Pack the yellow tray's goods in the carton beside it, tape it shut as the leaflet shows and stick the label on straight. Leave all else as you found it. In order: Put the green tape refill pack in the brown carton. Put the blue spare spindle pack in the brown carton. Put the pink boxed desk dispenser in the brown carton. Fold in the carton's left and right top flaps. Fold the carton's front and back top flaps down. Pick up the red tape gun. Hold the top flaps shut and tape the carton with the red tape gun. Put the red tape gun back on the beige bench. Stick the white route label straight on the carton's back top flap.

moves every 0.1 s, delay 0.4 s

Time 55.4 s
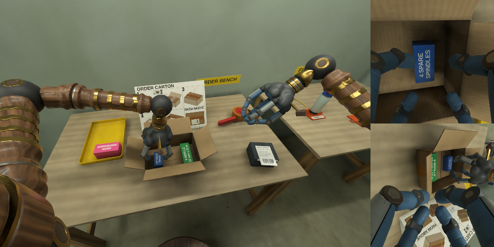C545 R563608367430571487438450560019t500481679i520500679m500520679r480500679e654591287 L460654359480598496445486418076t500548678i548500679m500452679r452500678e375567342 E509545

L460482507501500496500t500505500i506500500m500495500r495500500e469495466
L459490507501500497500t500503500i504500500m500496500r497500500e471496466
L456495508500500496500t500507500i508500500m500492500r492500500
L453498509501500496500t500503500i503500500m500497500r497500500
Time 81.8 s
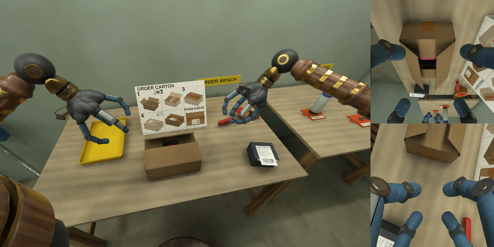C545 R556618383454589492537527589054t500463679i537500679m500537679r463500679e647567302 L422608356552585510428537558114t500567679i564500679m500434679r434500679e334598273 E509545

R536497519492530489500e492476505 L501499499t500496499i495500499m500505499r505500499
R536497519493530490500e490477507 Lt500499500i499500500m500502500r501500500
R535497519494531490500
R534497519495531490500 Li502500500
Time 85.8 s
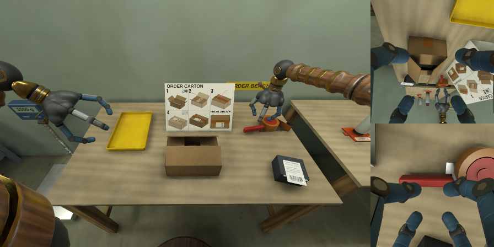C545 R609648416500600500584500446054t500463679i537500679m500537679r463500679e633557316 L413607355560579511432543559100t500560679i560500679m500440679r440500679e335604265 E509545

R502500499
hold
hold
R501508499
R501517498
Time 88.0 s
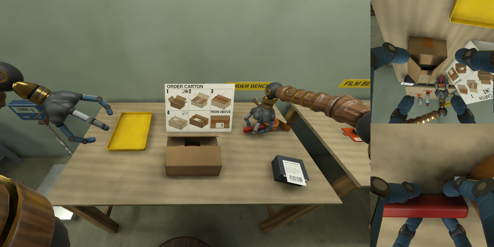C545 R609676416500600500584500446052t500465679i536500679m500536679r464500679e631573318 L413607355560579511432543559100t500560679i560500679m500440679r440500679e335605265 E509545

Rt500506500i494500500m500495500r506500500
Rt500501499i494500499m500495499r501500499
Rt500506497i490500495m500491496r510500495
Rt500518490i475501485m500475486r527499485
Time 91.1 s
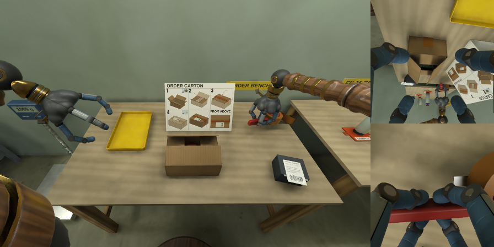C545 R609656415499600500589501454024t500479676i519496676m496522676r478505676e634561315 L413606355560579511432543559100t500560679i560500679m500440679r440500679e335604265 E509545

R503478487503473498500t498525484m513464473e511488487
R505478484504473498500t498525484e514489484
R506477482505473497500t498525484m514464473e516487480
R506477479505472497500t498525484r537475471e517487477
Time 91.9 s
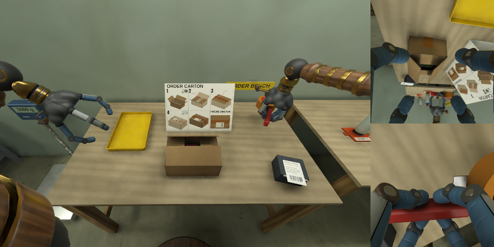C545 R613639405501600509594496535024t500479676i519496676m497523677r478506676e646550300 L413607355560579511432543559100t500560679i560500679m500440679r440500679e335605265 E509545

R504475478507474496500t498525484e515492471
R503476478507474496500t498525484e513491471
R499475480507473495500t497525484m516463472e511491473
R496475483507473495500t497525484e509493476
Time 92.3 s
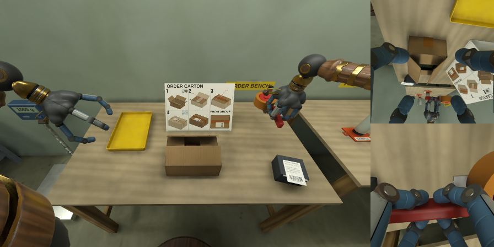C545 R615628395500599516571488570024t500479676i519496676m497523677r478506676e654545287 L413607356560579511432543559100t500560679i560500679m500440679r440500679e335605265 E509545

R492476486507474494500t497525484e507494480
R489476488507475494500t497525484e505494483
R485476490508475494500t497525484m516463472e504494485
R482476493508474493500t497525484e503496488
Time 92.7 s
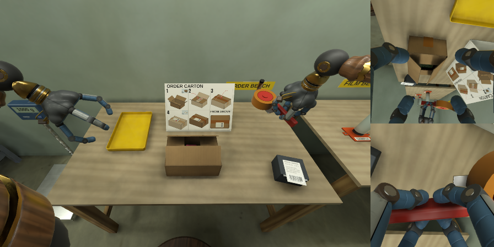C545 R615619388500597525540477589024t500479676i519496676m497523677r479506676e658541277 L413607356560579511432543559100t500560679i560500679m500440679r440500679e335605265 E509545

R480476495508474492500t497525484m517463472e501495492
R478476498508475492500t497525484i467523474m517463471e500496496
R477476501509476491500t497525484e500497498
R476477503509476491500t497525484r536475472e498496501
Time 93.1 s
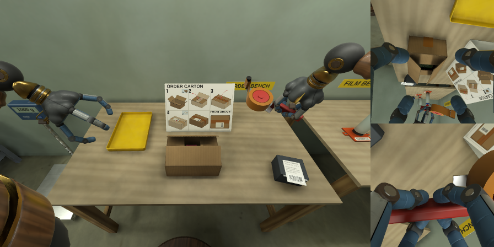C545 R609609384499594534499466594024t500479676i519496676m497523677r479506676e660537269 L413607356560579511432543559100t500560679i560500679m500440679r440500679e335605265 E509545

R474478504509477490500t497525484i467524474e497496504
R472478505509477490500t497525484e496496507
R471480507510477489500t497525484e495495509
R471482508510477488500t497525483e498508513
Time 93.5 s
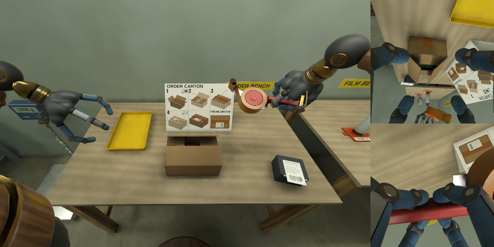C545 R598598385498589546453458578024t500479676i519496676m498523677r479506676e660532267 L413607356560579511432543559100t500560679i560500679m500440679r440500679e335605266 E509545

R470483509510478488500t497525483e499518518
R469486510510479488500t497525484i466525473e496510518
R469487510510480487500t497525484e492498517
R468487509510480486500t497524484i465526473r534473473e490493516
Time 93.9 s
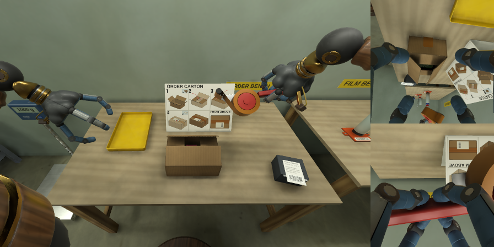C545 R585589389496582558422462549024t500479676i520494676m500522676r480507676e658531271 L413607356560579511432543559100t500560679i560500679m500440679r440500679e335605266 E509545

R468487508511480485500t497524484e489495517
R468487508511481484500t497524484e493510522
R468488507511482484500t497525484i465526472e492511523
R468490507512483484500t497525484e488499520
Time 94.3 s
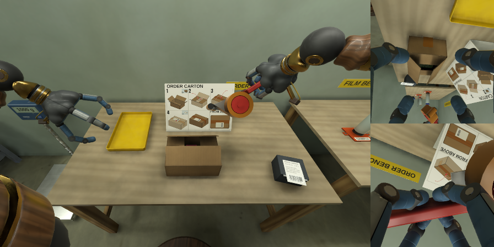C545 R570584394494573568404477516024t500479676i520494676m501522676r480507676e654531278 L413607356560579511432543559100t500560679i560500679m500440679r440500679e335605265 E509545

R468491506512484482500t497525484m513463471e488503522
R467492505512484482500t497524484e487511525
R467495505512485482500t497524484
R467497505513486481500t497525484
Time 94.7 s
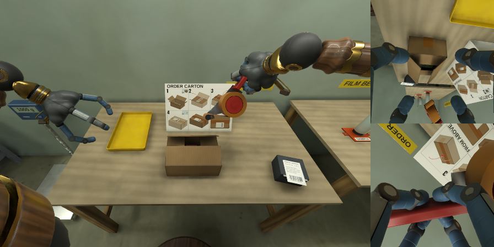C545 R556579399491561578401504486024t500479676i520494676m501522676r480507676e650532287 L413607356560579511432543559100t500560679i560500679m500440679r440500679e335605265 E509545

R466499504513487480500t497525484e481503526
R467501503513488479500t497525484m513463471e481512529
R467504503513489479500t497525484
R467505502514490479500t497525484
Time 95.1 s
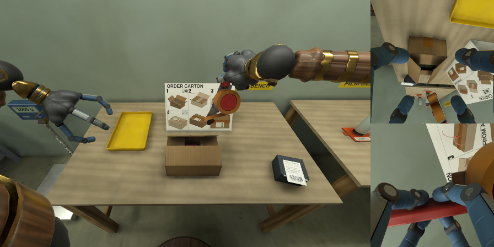C545 R540576402488548587413537468024t500479676i520494676m501522676r480507676e643532297 L413607356560579511432543559100t500560679i560500679m500440679r440500679e335604265 E509545

R466506501514491478500t497525484
R466508501514492478500t497525484e472510529
R466509501515493478500t497525484e470516530
R468511501515493477500t497525484
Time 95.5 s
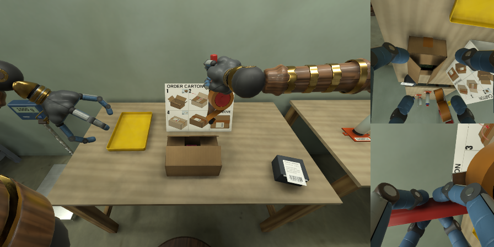C545 R527577405486535593433566465024t500479676i520494676m500523676r480507676e636535307 L413607356560579511432543559100t500560679i560500679m500440679r440500679e335604265 E509545

R471509500513494479500t497525484i466524473
R477506499510496485500t497525484
R486504498507498490500t497525484
Rt497525484m517462470
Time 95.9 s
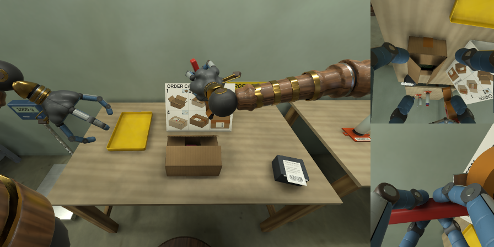C545 R509582406483516597469593479024t500479676i519496676m499523676r480507676e619536322 L413607356560579511432543559100t500560679i560500679m500440679r440500679e335604265 E509545

Rt497525484i467523474
Rt497525484
Rt497525484
Rt497525484m518462470 B496499497
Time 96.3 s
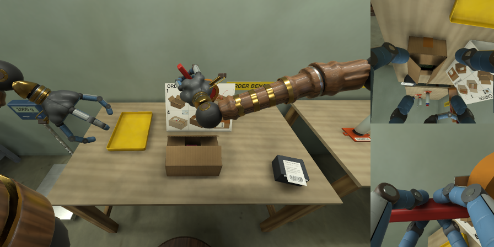C545 R502584406481508598484598489024t500479676i519497676m497523676r479506677e611536327 L413607355560579511432543559100t500560679i560500679m500440679r440500679e336604265 E509545

R500498499500500498500t497525483 B485497490
Rt497525484m519462469 B471494480
Rt497525484 B458492472
Rt497525484 B449491466
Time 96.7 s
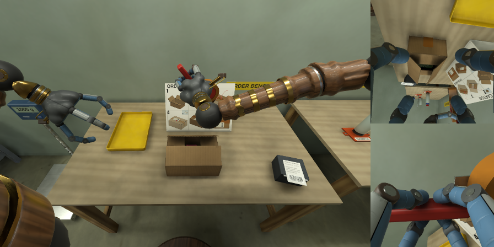C545 R502584406481509598484598488024t500479676i519497676m497523676r479506677e611536326 L413607355560579511432543559100t500560679i560500679m500440679r440500679e336604265 E509545

Rt497525484 B445490464
Rt497525483 B448490465
Rt497525483m520461469 B456492470
R500501503t497525484 B467494477
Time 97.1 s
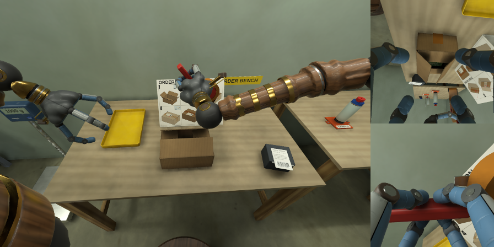C545 R502584405481509598485598488024t500479676i519497676m497523676r479506677e610535325 L413607354560579511432543559100t500560679i560500679m500440679r440500679e335604264 E509545

Rt497525484 B482497487
Rt496525484
Rt496525484
Rt496525484
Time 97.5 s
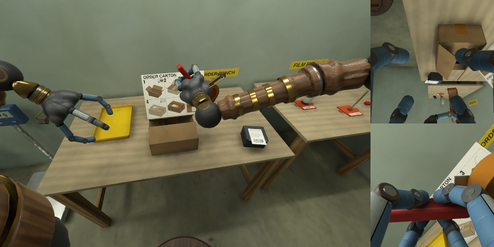C545 R502584407481509598485598488024t500479676i519497676m497523676r479506677e610536328 L413607356560579512432543559100t500560679i560500679m500440679r440500679e335605267 E509545

R502497496t496525484
Rt496525484
Rt496525484m521461469
Rt496525483
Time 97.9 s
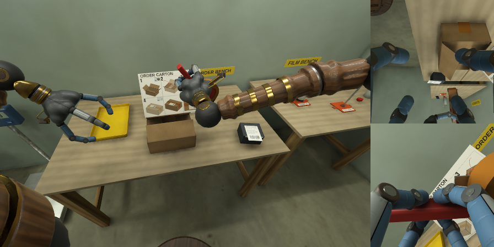C545 R502585407481509598485598488024t500479676i519497676m497523676r479506677e610536326 L413608356560579511432544559100t500560679i560500679m500440679r440500679e336604265 E509545

Rt496525483
Rt496525483
Rt496525484
Rt496525484i467523475 L504499501
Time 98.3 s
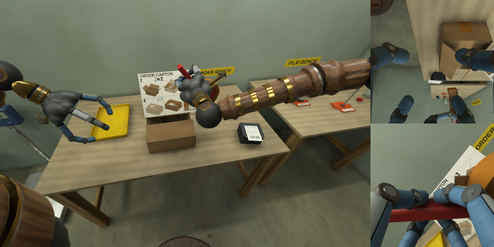C545 R502584406481509598485598488024t500479676i519497676m497523676r479506677e610536327 L413607356560579512432543559100t500560679i560500679m500440679r440500679e335604266 E509545

Rt496525484 L511502508
Rt496525484r536475472 L519505518
Rt496525484 L527507528e506498534
Rt496525484 L533509533e508497539
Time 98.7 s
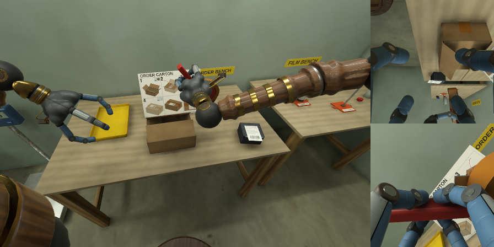C545 R502584406481509598485598488024t500479676i519497676m497523676r479506677e610536326 L413607356560579511432543559100t500560679i560500679m500440679r440500679e335604265 E509545

Rt496525484 L534509534e511498540
R502497498500500500500t496525484 L533509534501499500500e513499539
R504496498500500502500t496525484 L533508534e515500539
R506495499500501505500t496525484 L534509533e516500538
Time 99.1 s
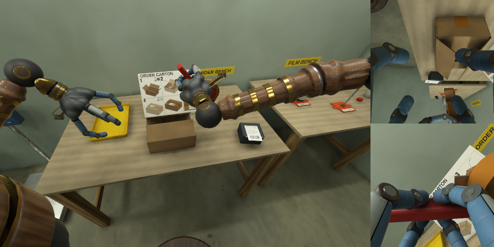C545 R502584406481509598485598488024t500479676i519497676m497523676r479506677e610535326 L422610366560579511432544559100t500560679i560500679m500440679r440500679e337604275 E509545

R508494500500501507500t496525484 L534510533e518500537
R509493501500501508500t496525484 L531512530e518502532
R510492501500501509500t496525483 L527517523e516506524
R510493500500501509500t496525483i468523475 L522522516e513511515
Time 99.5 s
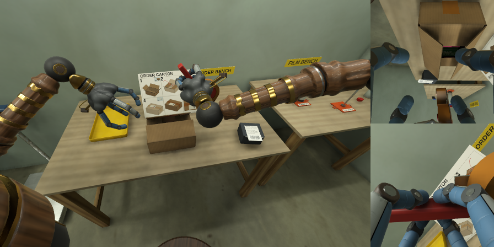C545 R503583406482509598480597488024t500479676i519496676m497523676r479506677e612537326 L439615383560579511432544559100t500560679i560500679m500440679r440500679e344603297 E509545

R508494499500501508500t496525483 L517525509e511515508
R508495500500502508500t496525483 L513528504e509517503
R508498500500502507500t496525483 L512530502e508519500
R507504500500501507500t496525483 L511530501e508518499
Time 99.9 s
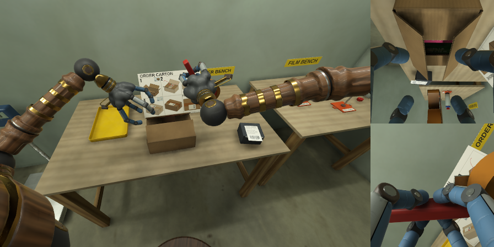C545 R507581407482507598466593487024t500479676i519496676m497523676r479506677e617541324 L450623394560579511432544559100t500560679i560500679m500440679r440500679e351605308 E509545

R507511500501501507500t496525483 L508526500e507516498
R508520501500501507500t496525483 L506523500e506514498
R506527501500501506500t495525483 L503520499e504512497
R504528500500501504500t495525483 L502516499i501502501e503510497
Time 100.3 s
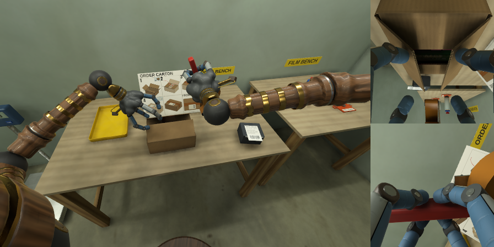C545 R510581408484506598454588487024t500479676i519496676m498523676r479506676e621547323 L456636397560579512432543559100t500560679i560499679m500440679r440500679e354612308 E509545

R502522499500500503500t495525484 L501513499i503502502e503509497
R502513499t495525483 L501509499t500504501i504502502e503506499
Rt495525483 L501505499500500499500t500505501i506502502e502504499
R502500499500501500500t495525483 Lt500506501i507502501
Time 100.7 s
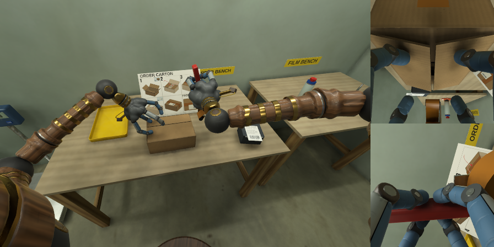C545 R512590409484504599446583488024t500479676i519496676m498523676r479506676e622557324 L457644397560579512431543559097t500557678i557499678m500440679r440500679e356616307 E509545

Rt495525483 Lt500507501
Rt495525483 Li508502501
R500498499t495525483 Lt500508502i509502502
Rt495525483 Li510502502
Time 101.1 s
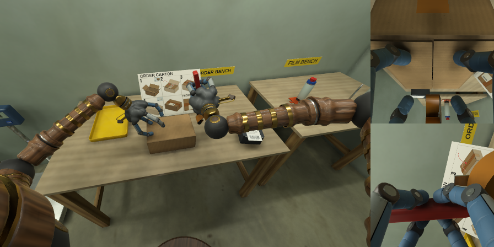C545 R513596409484504599444582488024t500479676i519496676m498523676r479506676e622563324 L457647397560579512431543559096t500556678i556500678m500440679r440500679e356617307 E509545

Rt495525483 Lt500509502
R500498499t495525483 Lt500509502i510501501
Rt495525483 Lt500510502i511501501
Rt495525483
Rt495525483 Lt500511502
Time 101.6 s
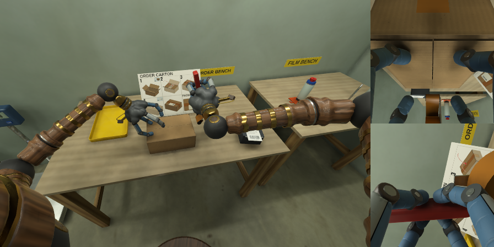C545 R513596409485504599443582488024t500479676i519496676m498523676r479506676e622564325 L457647397560579512431543558097t500557678i557500679m500440679r440500679e356617307 E509545

Rt495525483 L501503499i510501501
Rt495525483 Lt500511502i510501501e496492501
Rt495525483 L501503499t500512502e490479502
Rt495525483 Le488473503
Rt495525483 Le489471504
Rt495525483 Lt500512501e490470504
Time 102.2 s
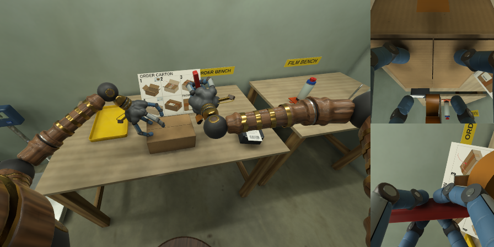C545 R512596409485504599443582488024t500479676i519496676m498523676r479506676e622564325 L457647397560579512431543558098t500558679i560500679m500440679r440500679e355615307 E509545

Rt495525483 Le492471504
Rt495525483 Lt500512501e494473504
Rt495525483 Lt500512502e495471505
Rt495525483 Le496470505
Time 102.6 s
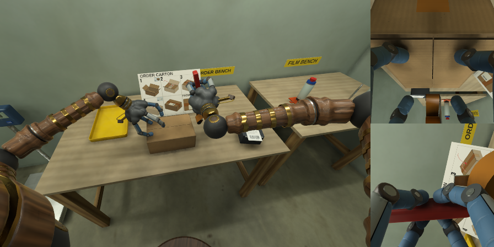C545 R512596409485504599443582488024t500479676i519496676m498523676r479506676e622564325 L457646397560579512431543559099t500559679i560500679m500440679r440500679e349601308 E509545

Rt495525483 Li508501502e498470506
Rt495525483 Le500470507
Rt495525483 Le501474506
Rt495525483 Lt500512501e502475506
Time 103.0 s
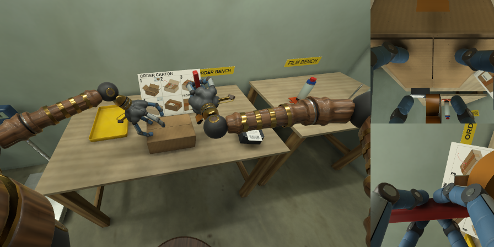C545 R512596409485504599443582488024t500479676i519496676m498523676r479506676e622564325 L457646397560579512431543559100t500559679i561500679m500440679r440500679e346586310 E509545

Rt494525483 Le503474507
Rt494525483e501501500 Li507501501e505475507
Rt494525483 Le505476506
Rt494525483 Le507478508
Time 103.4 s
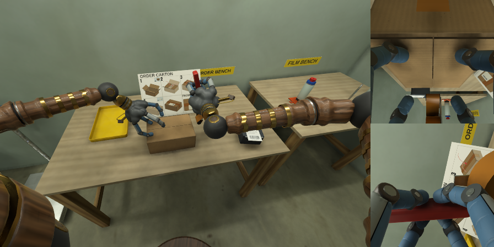C545 R513596409485504599443582488024t500479676i519496676m498523676r479506676e622564325 L457647397560579512431543559100t500560679i561500679m500440679r440500679e346572312 E509545

Rt494525483 Lt500511502e507478507
Rt494525483 Lt500510502e507482507
Rt494525483 Lt500503500i499500500m500503499r504500499
Rt494525483 Lt500497500i492500499m500508499r508500499
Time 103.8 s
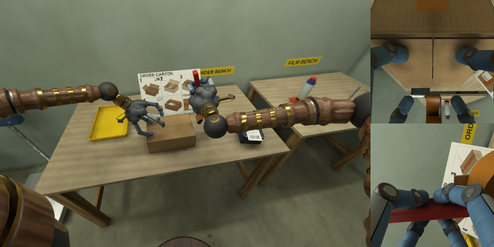C545 R512595409485504599443582488024t500479676i519496676m498523676r479506676e622564325 L457646397560579512431543559100t500560678i561500679m500440679r440500679e348558315 E509545

Rt494525483 Lt500493499i487501498m500512498r512500498
Rt494525483 Lt500495500i491502499m500507499r507500499
Rt494525483 Lt500499500i499502500m500501500r501500500
Rt494525483 Li504502501m500497501r496500501
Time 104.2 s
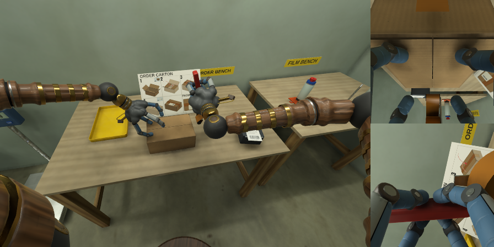C545 R512596409485504599443582488024t500479676i519496676m498523676r479506676e622564325 L457647397560579512431543559098t500559678i560499679m500442678r442500678e350553316 E509545

R501499498t494525483m520461468 Lt500504501i506502501m500495501r494500501
R500505498t494525483 Li507501502m500495501
R499512498500500499500t494525483 Lt500504501m500496500r496500500
R498520499499500499500t494525483 Lt500504501i507501501m500497500
R497527499499501499500t494525483e491516506 Lm500498500r498500500e501507503
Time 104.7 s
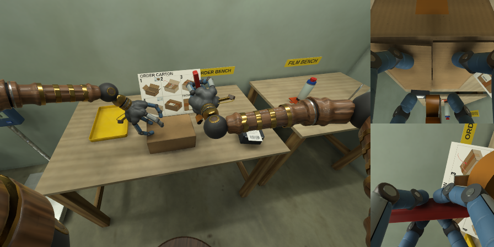C545 R513596409485504599443582488024t500479676i519496676m498523676r479506676e622564324 L457647397560579512431543559086t500554677i550499677m500448678r448500678e350553316 E509545

R495529498499501500500t494525483e488518507 Li508501501m500498500
R493525498499501502500t494525483 Lt500504501i507501502r499500500
R494516498498500506500t494525483
R494507497497500511500t494525483
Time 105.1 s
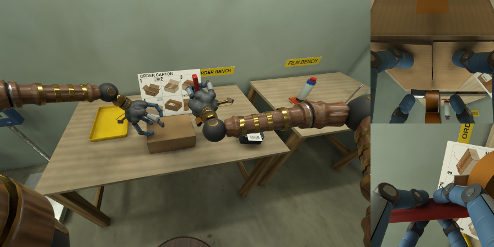C545 R512603409485505599444582487024t500479676i519496676m498523676r479506676e620570326 L457647397560579512431543559091t500554678i551499677m500444678r443500678e350553316 E509545

R496502497497500515500t494525484
R496500498497500517500t494525484i466525474m517462469
R497498498497500519500t494524483 Lr499500500
R498498498497500519500t494524484i464527473m511463470r532471474e505525492
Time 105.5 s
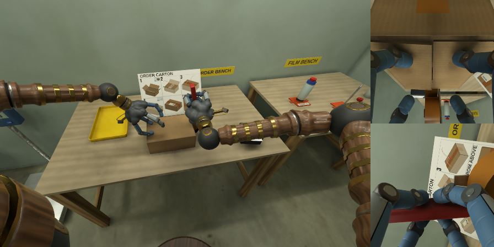C545 R509613408486506599440579486024t500479676i519496676m498523676r479506676e618577327 L457647397560579512431543558093t500554678i552499677m500442678r443500678e350553315 E509545

R498498498497500519500t495524484m508464472 Le502502503
R498498498497499518500t495523484i463531472r528469476
R497496498497499513500t495523484m502466474r526468478
R494495497499500508500t495522485m499466474
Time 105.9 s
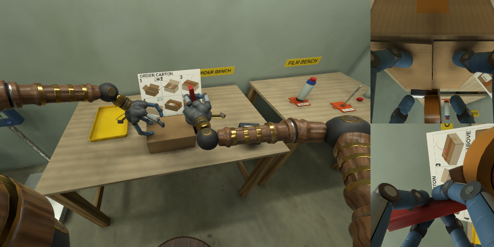C545 R507614408484508598420557483021t500480676i522490676m508521675r484511674e620590324 L457647397560579512431543558093t500555678i552499677m500442678r442500678e350553315 E509545

R489494496500500502500t496522486i467534475m497466474
R487493496501500498500t496521486i468535476m495466474e489494509
R486492496501499496500t496522486r523465481e488491510
R485493495501499496500t496522486i469535477m493466474e487492510
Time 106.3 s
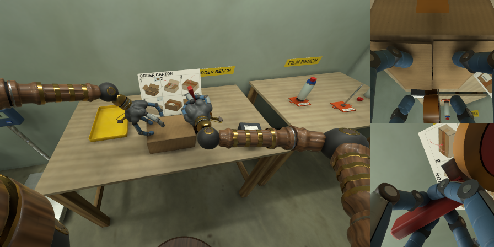C545 R506613408482508598410539481018t500482674i518485673m513520674r489515672e620597322 L457647397560579512431543558093t500555678i552499677m500442678r442500678e350552316 E509545

R484493495501500496500t497522486m492465474e485493511
R483493495501500495500t497522485m491465474e484493511
R483494494501499495500t497522486m491465474e485492510
R483493494501499495500t498522485m490465473
